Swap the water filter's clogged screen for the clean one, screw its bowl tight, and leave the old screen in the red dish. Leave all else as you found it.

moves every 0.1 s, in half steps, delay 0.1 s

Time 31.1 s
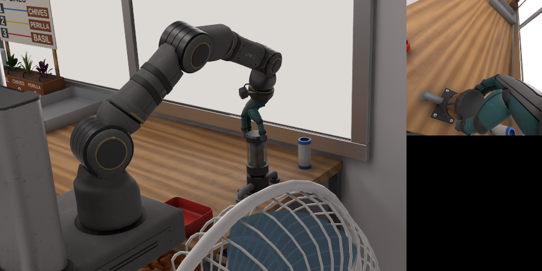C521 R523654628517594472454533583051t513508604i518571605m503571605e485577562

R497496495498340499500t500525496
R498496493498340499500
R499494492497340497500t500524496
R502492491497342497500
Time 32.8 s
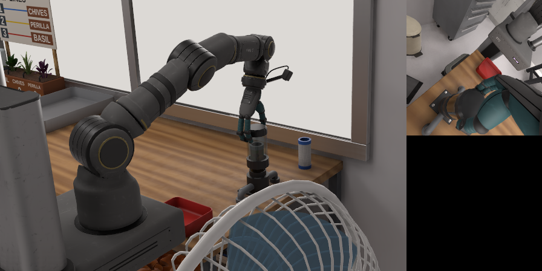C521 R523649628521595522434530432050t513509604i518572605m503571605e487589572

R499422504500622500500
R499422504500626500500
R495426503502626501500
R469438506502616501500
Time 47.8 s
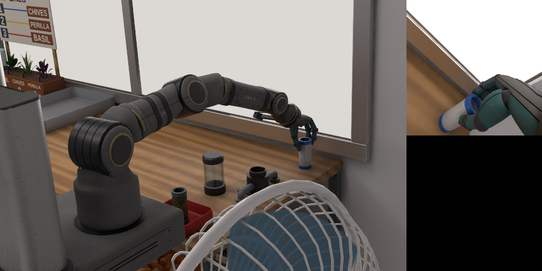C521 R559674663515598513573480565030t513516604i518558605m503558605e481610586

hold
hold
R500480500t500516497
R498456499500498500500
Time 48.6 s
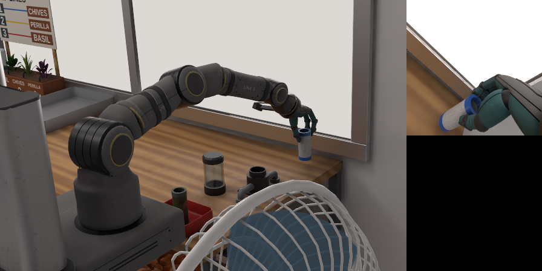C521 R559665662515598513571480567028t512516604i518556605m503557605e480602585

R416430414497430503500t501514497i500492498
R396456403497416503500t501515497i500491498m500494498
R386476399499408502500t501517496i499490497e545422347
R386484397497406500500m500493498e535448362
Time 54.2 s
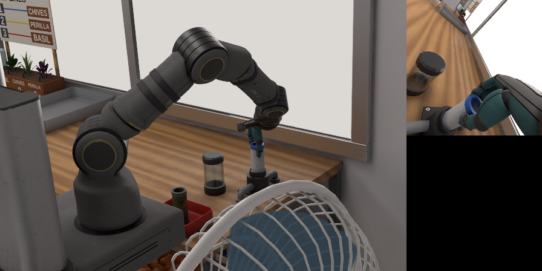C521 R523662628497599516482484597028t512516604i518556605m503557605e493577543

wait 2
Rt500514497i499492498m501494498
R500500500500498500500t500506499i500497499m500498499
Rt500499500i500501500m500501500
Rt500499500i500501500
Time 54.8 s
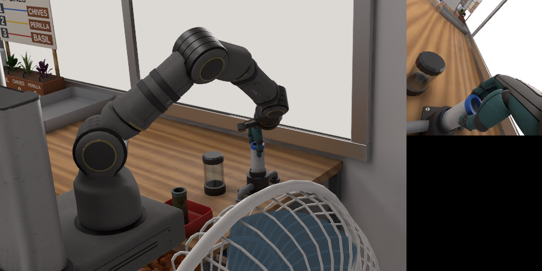C521 R523662628497599515482484597029t512515604i518556605m503557605e493577543

Rt500498500i500502500m500502500
R501496498500498500500t500498500i500502500m500502500
R501482498t500496500i500505500m500505500
R500462500t500492500i500512500m500511500
R500432500t500487500i500516500m500516500
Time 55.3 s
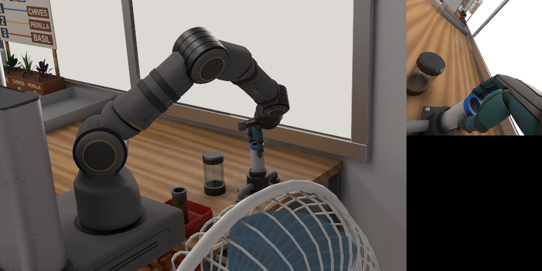C521 R523661628497599515481484597037t512511605i518561605m503562606e492577543

R493410502496496499500t500484500i500518500m500518500
R465414507482478493500t500487500i499514500m500515500
R432434513465454489500t500493500i499509500
R399470517451434480500
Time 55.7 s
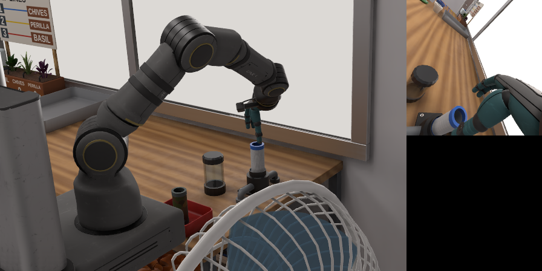C521 R520648628498599511476489596075t512494605i518582606m503582606e487571544

R385500519442422472500
R381524518443420465500
R385538516448424462500
R412544512463440469500
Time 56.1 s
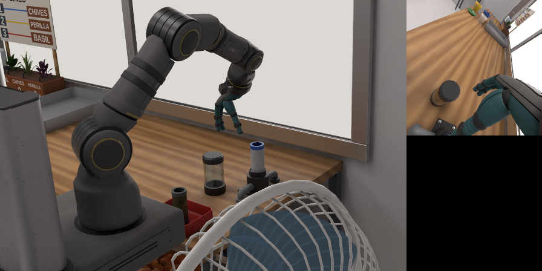C521 R503648631513598484441521578077t512494605i517584606m503584606e480568555

R442546507477460478500
R472534502
hold
hold
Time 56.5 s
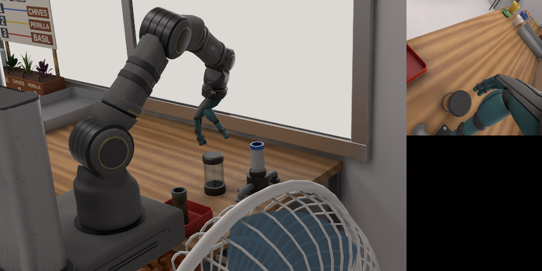C521 R495654632529592476429538559077t512494605i517584606m503584606e475569563

hold
hold
R500516497500500500500t500502500i500498500m500498500
R498534496t500503501m501500500
R498556496t501515502i500491501m501495500
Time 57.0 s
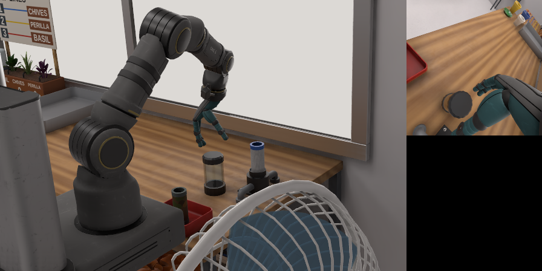C521 R494655632530592476429538559076t512494605i517583606m503584606e475569564

R498566499t500503500i500498500m500497500
R498568499t500510501i500494501m500496500
R501562498t500514500i500491501m500495500
R501542498t501516500i500489501m500494500
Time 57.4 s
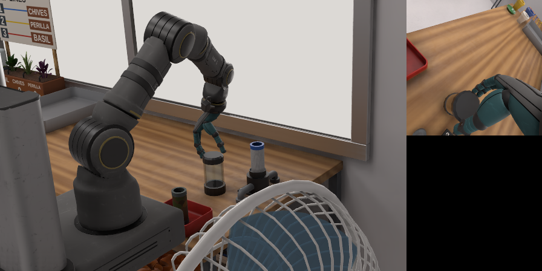C521 R494663631530592476429538559064t513503606i517578606m504580606e477572566

Rt501513499i500491500
R501512498t500489498i500507498m500504500
R501510498t500488498i501509498
Rt500488498i501509498
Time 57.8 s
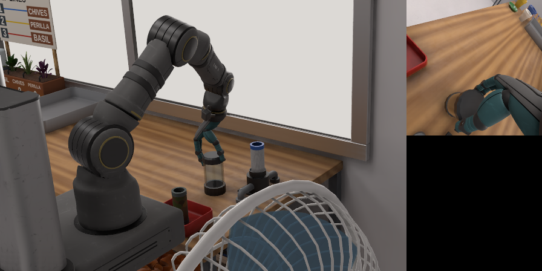C521 R494669631530592476429538559057t513505606i517574606m504575606e479574567

Rt500495499i500503500
Rt500506500i500493501m500494500
R500496500500498500500t500513500i500486500m500489499
Rt500513500i500488500m500489499
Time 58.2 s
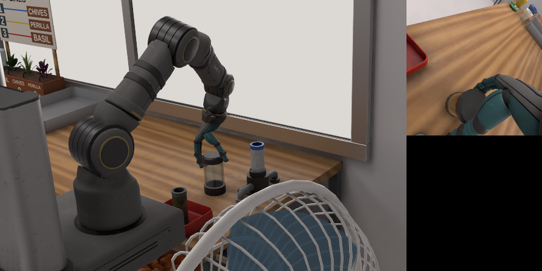C521 R494670631530592476429538559071t513497604i518581605m504579606e479575567

Rt500511500i500490500m500495500
Rt500504500i500499500m500499500
R501496498500498500500t501512500i500494500m500497500
Rt501520499i499488499m500494499
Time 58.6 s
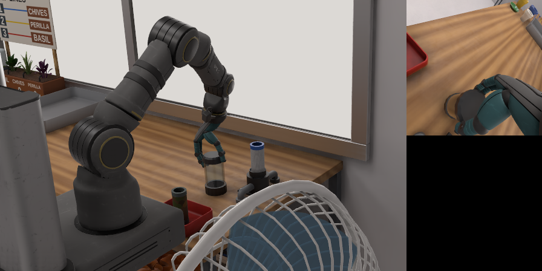C521 R494670631530592476428538558055t513504604i518572606m504572605e479575567

Rt501521498i499486499m500493498
R500484500500496500500t501521498i499484499m500490499
R500462500502492501500
R500430500503486503500m500490499
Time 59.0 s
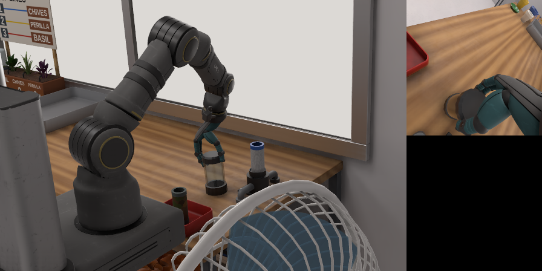C521 R494669631530592476428538557052t513508604i518573605m503572605e479574567

R500398497503482505500i500484498
R500376497503478505500
R501364496503474505500
R508362496502470507500
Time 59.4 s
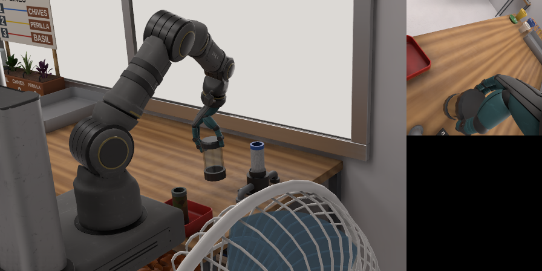C521 R494656631530593480422536552051t513508604i518572605m503571606e477570563

R524364494502464507500
R550386493502458507500
R584418490500450506500
R614454486500446503500
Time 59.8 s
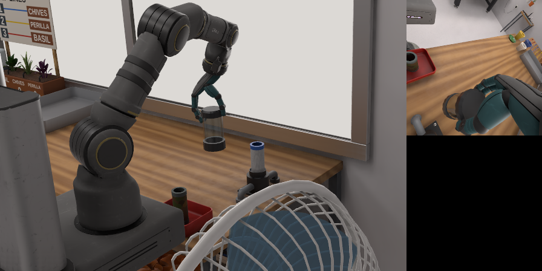C521 R496635631530594488413533537051t513508604i518572605m503571606e475567560

R632480485499444502500
R625502485500448500500
R601520485500458500500
R569528490498472499500
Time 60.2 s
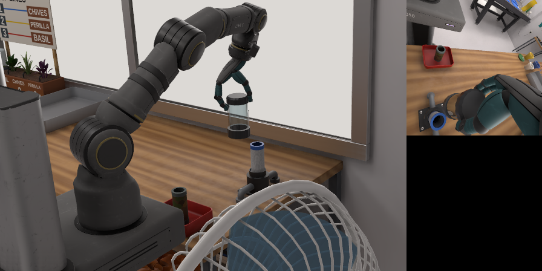C521 R512629629531595496406531514051t513508604i518572605m503571606e483577565

R536522494
hold
hold
R501500498
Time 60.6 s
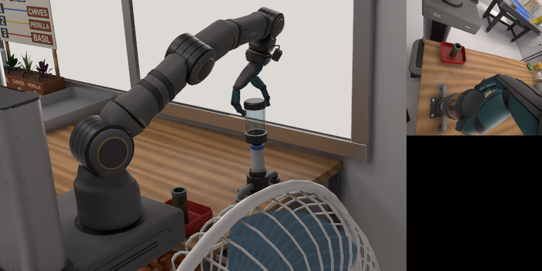C521 R523633628531595500405531499051t513508604i518572605m503571606e486585569

hold
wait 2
R500514497504484501500
R501532496507464501500
R501550493506438502500
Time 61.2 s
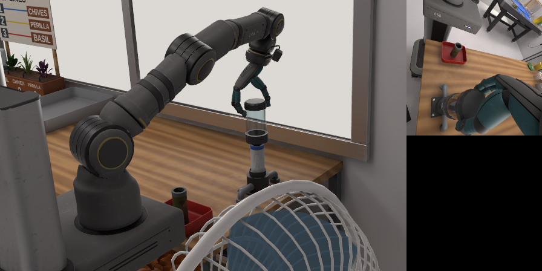C521 R523634628531595501405531498051t513508604i518572605m503571606e486585569

R502560494504420501500
R501564496502408501500
R501566496500404500500
R503562497500406500500
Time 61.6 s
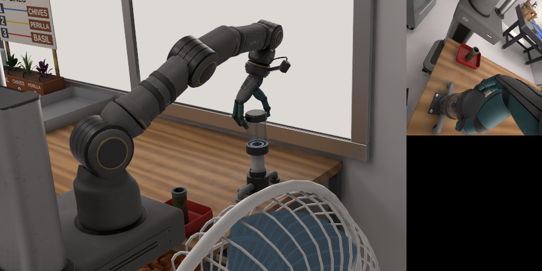C521 R523641628529595513410531470051t513508604i518572605m503571606e488586569

R503556497500416500500
R501538498500440500500
hold
hold
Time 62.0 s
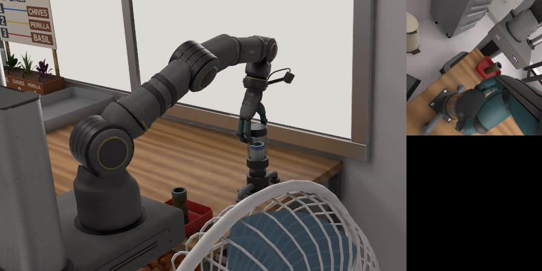C521 R523652628518595526437531428051t513508604i518572605m503571606e488589571

R501500498t500520498m502491498
hold
hold
R501500498
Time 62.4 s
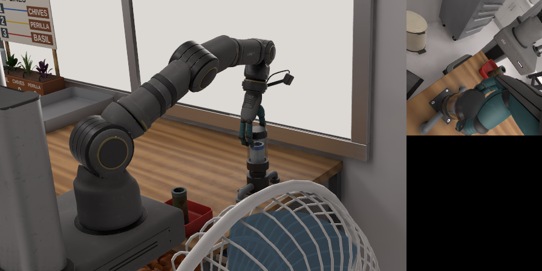C521 R523653628517595527442531425051t512507604i519572605m504571606e488589571

R498502499
R498504499
R498506499
R501508498
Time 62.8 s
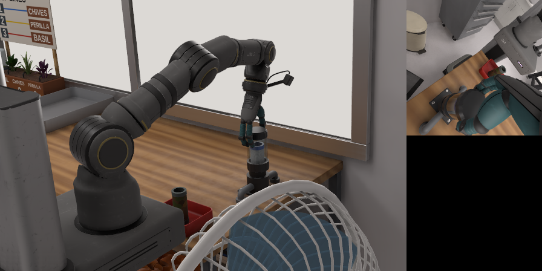C521 R523653628517595526442531425051t512507604i519572605m504571606e488589571

R501510498
R501510498t502520498i498485499m500491498
R500510500
R500508500
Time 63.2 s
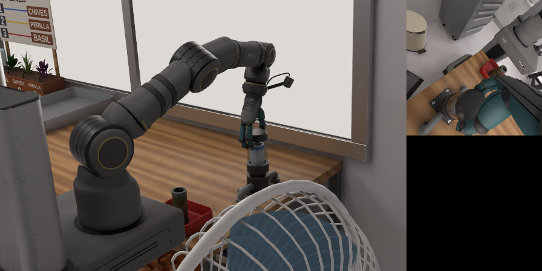C521 R523654628517595526442531425051t512507604i519572605m504571606e488590571

R500508500
R501508498
R501498498
hold
hold
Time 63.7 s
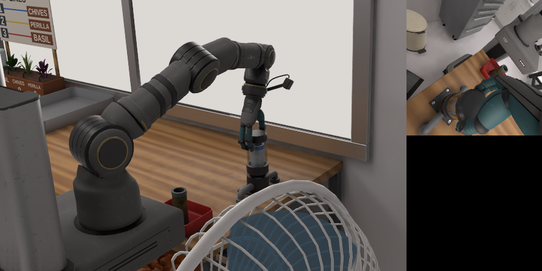C521 R523655627517595527442531425051t512507604i518572606m504571605e488590571

hold
Rt503521497i499485498
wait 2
R500500500500512500500
R500500500500532500500
R499500502500568500500
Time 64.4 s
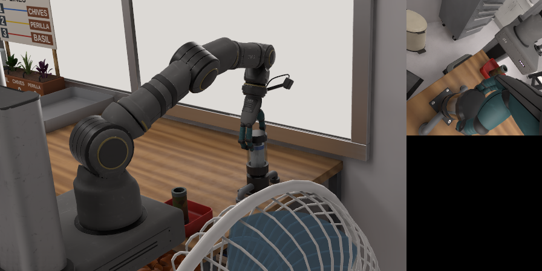C521 R523655628517595526441531425051t512507604i518572605m504571605e488590571

R497500503500606500500
R499500504500634500500
R498500506502648501500
R499500507503654500500
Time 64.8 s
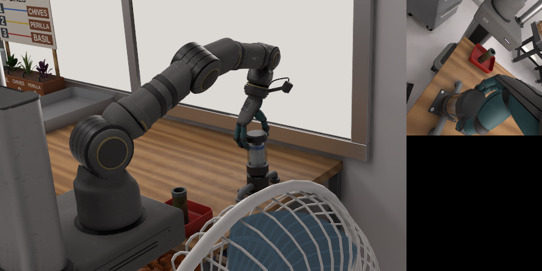C521 R523655628525595518419531451051t513507604i518572605m504571605e489590570

R499500507502656501500
R502500507502656501500
R502498507502656501500
R505498507500656500500
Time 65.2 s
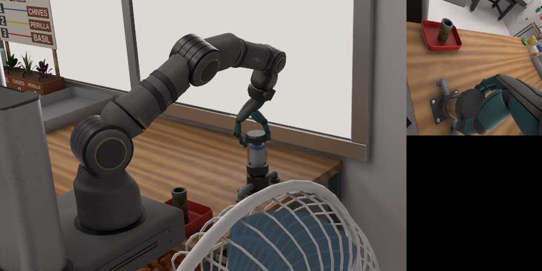C521 R523655628531595494409531526051t513507604i518572605m504571605e489583564

R506498505500656500500
R506500505500656500500
R507500504501654498500
R507500504501654498500
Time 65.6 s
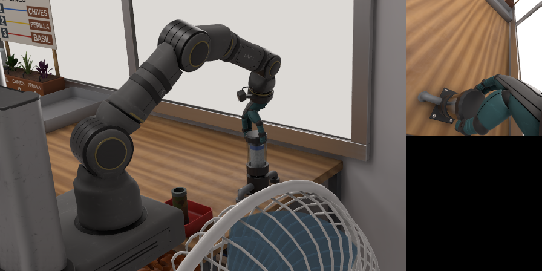C521 R523656628514595471468532589051t513507604i518571605m504570605e483575561

R507498501501654498500
R508498499500656500500
R507498498500656500500
R507498498500656500500
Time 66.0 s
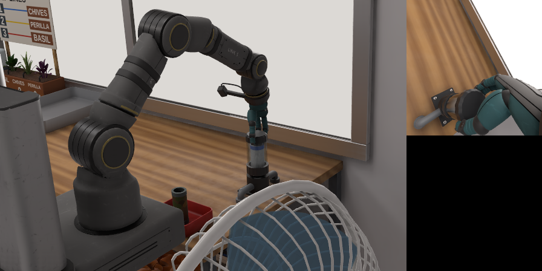C521 R523656628488595471544531584051t513507604i518571605m504570605e473569565

R505498497500654497500
R505498497498654499500
R504498495498656499500
R502498494498656499500
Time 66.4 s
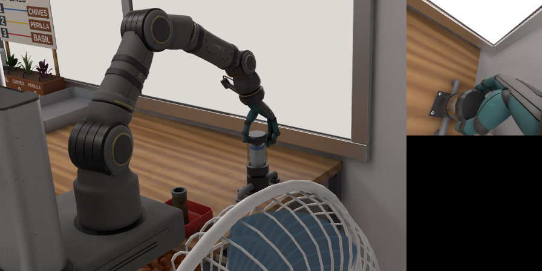C521 R523656628470595490592532524051t512507604i518571605m504570605e464569573

R502498494498656499500
R500498494497656500500
R500498494497656500500
R497498495499654502500
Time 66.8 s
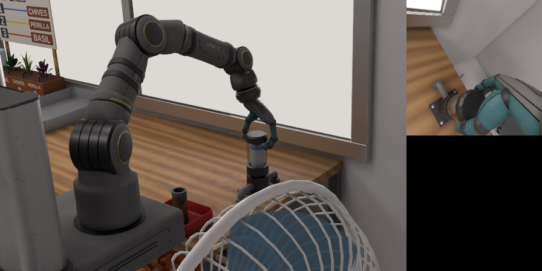C521 R523656628473595516579532448051t511507604i518571605m504570605e460575581

R495498496499654502500
R494498498499654502500
R496500499500656503500
R494500500500656503500t505521498
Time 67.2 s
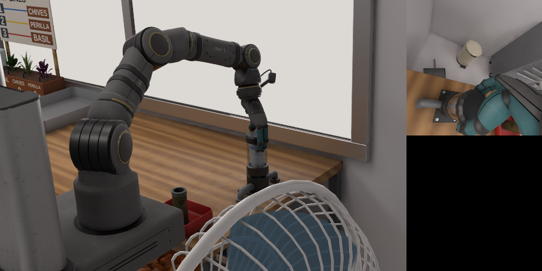C521 R523656627493595531514532406051t511507604i518571605m503571605e464584586

R494500500500652503500
R496498502500616503500
R499498502500572503500
R500498500
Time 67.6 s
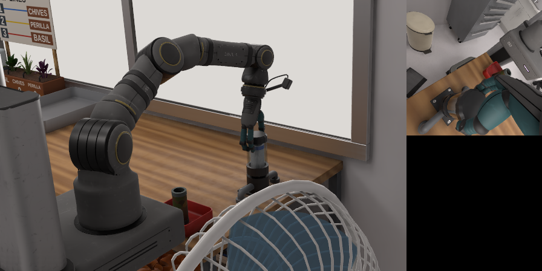C521 R523656628517595527442532425051t513508604i518572605m503571605e469590587

hold
hold
hold
R501500498500498500500t501512499i499490499m500494499
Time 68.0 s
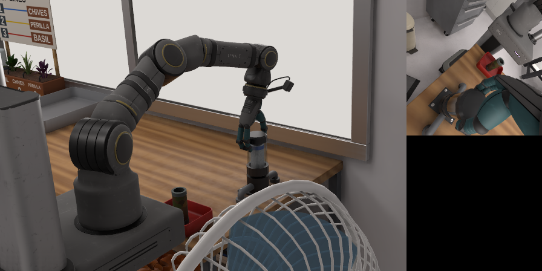C521 R523656628520595524432531434051t513508604i518572605m503571605e470590586

R501500498500496500500t500502500i500498500m500499500
Rt500499500i500501500m500501500
R501498498500496500500t500499500i500501500m500502500
R501498498500496500500t500499500i500502500m500502500
R501498498500488500500t500498500i500502500m500503500
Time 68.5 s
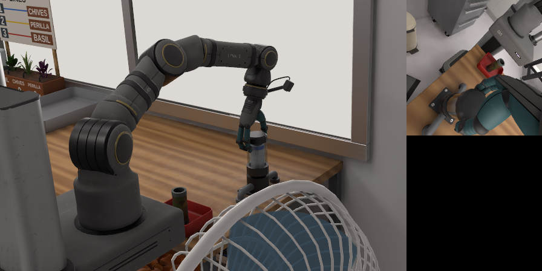C521 R523656628520595524433531433055t513506604i518574605m503573605e470590586

R503500497500450500500t500492500i500507500m500507500
R504500498501404498500
R504500498501368498500t500495500i500503500
R506498500501350496500
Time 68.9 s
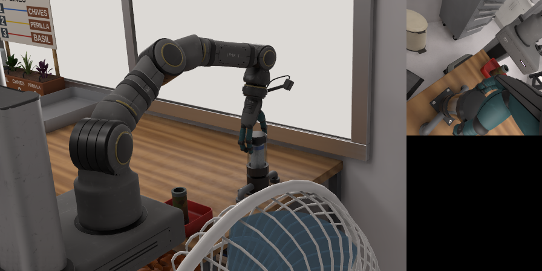C521 R523656627517595527442531425064t513501604i518579605m503578605e469589586

R506498500501344496500
R506496500501342496500
R504496501501340498500
R505498504501340498500
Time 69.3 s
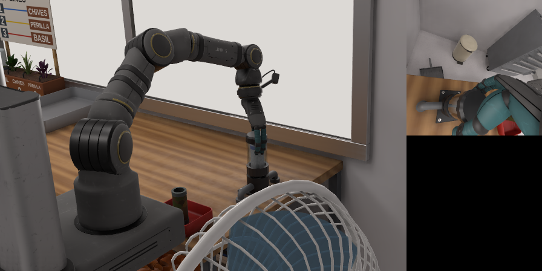C521 R523656628491594532522533408069t513498604i518580605m503580605e463582585

R505498504501342498500
R505498504501342498500
R502498504501342498500
R500498506500342500500
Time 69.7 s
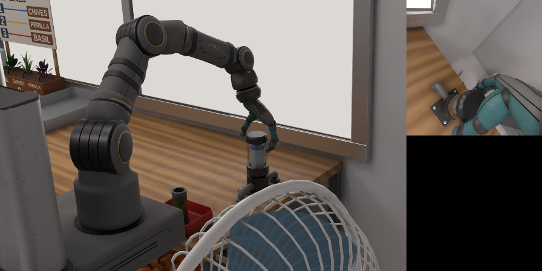C521 R523656628470594515584533457069t513498604i518580605m503580605e461574579

R500498506500342500500
R500498506500342500500
R499496504502342501500
R497496503502342501500
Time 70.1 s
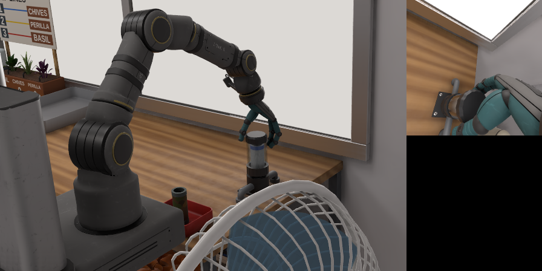C521 R523656628469594487587534535069t513498604i518580605m503580605e466569572

R497496503502342501500
R496498502502342501500
R494498500502342501500
R494498500502342501500
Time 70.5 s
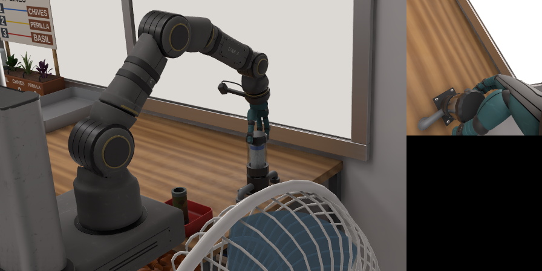C521 R523656628489594468531534589069t513498604i518580605m503580605e476570565

R494498498502340501500
R495498496502340501500
R497498495502342501500
R498498493502342501500
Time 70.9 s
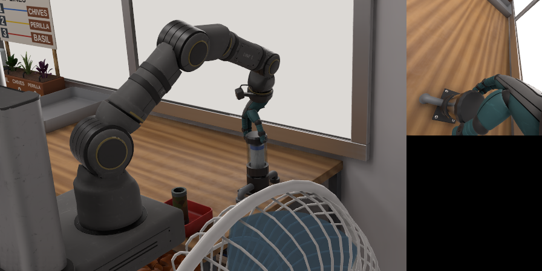C521 R523655628517594471453534582069t513498604i518580605m503580605e485577563

R498500493500342500500
R499500492500342500500
R501500493498342499500
R502498494498342499500
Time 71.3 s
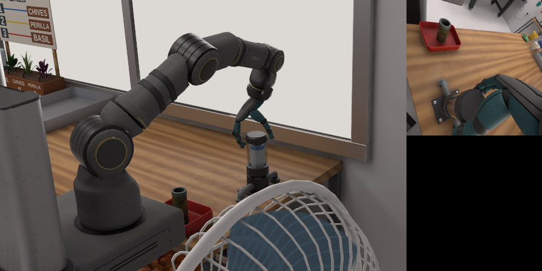C521 R523655628532594491410534528069t513498604i518580605m503580605e489585566

R502498494498342499500
R502498494497350500500
R503498497499390502500
R501498498499436502500
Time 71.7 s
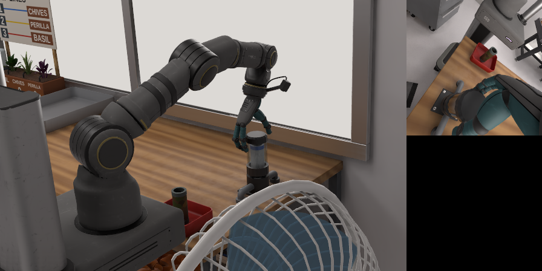C521 R523655628527594521425534443069t513498604i518580605m503580605e488588570

hold
hold
hold
R501500498
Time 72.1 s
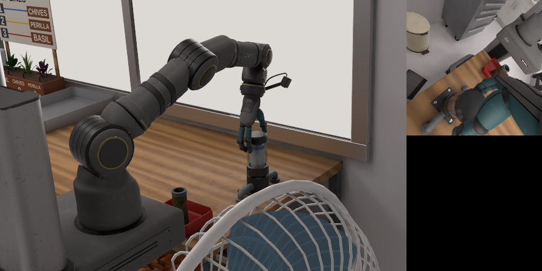C521 R523655628520594527444533425069t513498604i518580605m503580605e487588570

Rt500507500i500494500m500494500
R501500498500502500500t500513500i500488500m500488500
Rt500513500i500487500m500488500
R500498500500504500500t500504500i500498500m501500500
R500498500t500514500i500492500m501499500
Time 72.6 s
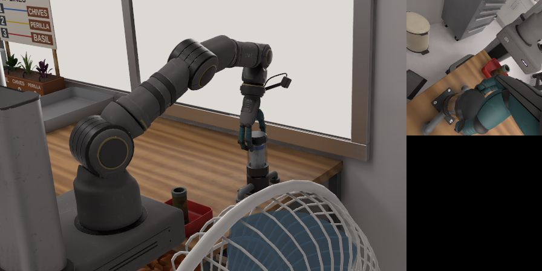C521 R523655628520594527443533425053t513506604i518573605m503572605e487588570

R500498500500504500500t501526496i499484499m500494499
R500500500500528500500t502532494i499479498m500490499
R497500500500574500500i499479498
R496500502501616498500t503533492i499476496m500487498
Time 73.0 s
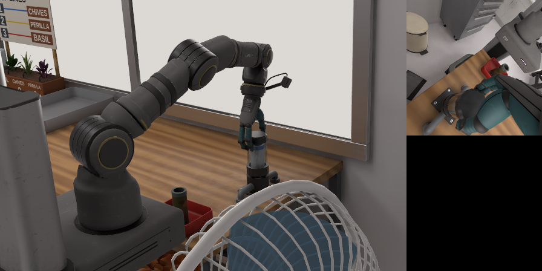C521 R523655628521594526441533427051t513509605i518573605m503572605e487588571

R496500505501644498500i499476496
R498500506501654498500m500488498
R499500507501658498500
R499500507501660498500
